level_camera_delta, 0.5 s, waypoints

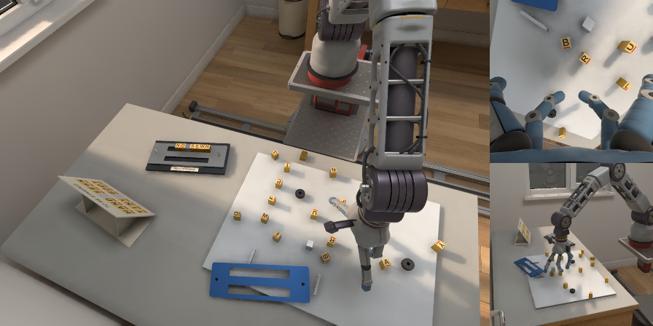R 198 674 238, -1 100 2, -18 -2 98, 126, tips 18 -98 131, 18 104 128, -18 19 147, -18 -19 147. Camera 758, -7 82 57, 100 8 0

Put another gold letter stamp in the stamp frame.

R563519455499496500500i500500501m500499501r500500500
